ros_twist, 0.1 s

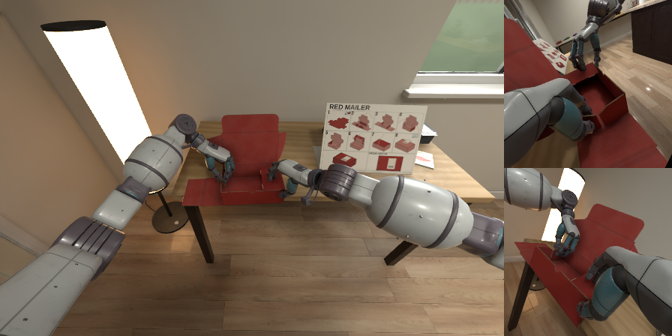R 706 -95 863, 25 30 -92, 80 47 37, 55, tips 22 21 153, 29 96 154, 5 96 153. L 778 121 829, -18 -9 -98, -3 100 -9, 0, tips 22 -48 152, 31 -65 154, 6 -66 154. Base. Head 0 43. Camera 211 0 1412, 73 0 -68, 0 -100 0

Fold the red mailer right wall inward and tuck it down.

right_twist: {linear: {x: 0.006, y: 0.004, z: -0.031}, angular: {x: -0.40, y: 0.40, z: 0.02}}
right_gripper: {position: 0.053}
right_thumb: {thumb_x: -0.005, thumb_y: -0.010, thumb_z: 0.000}
right_index: {index_x: 0.000, index_y: 0.000, index_z: 0.000}
right_middle: {middle_x: 0.000, middle_y: 0.000, middle_z: 0.000}
left_twist: {linear: {x: 0.000, y: 0.000, z: 0.000}, angular: {x: 0.00, y: 0.00, z: 0.00}}
left_gripper: {position: 0.000}
left_thumb: {thumb_x: 0.000, thumb_y: 0.000, thumb_z: 0.000}
left_index: {index_x: 0.000, index_y: 0.000, index_z: 0.000}
left_middle: {middle_x: 0.000, middle_y: 0.000, middle_z: 0.000}
cmd_vel: {linear: {x: 0.000, y: 0.000}, angular: {z: 0.00}}
head: {pan: 0.00, tilt: 0.00}
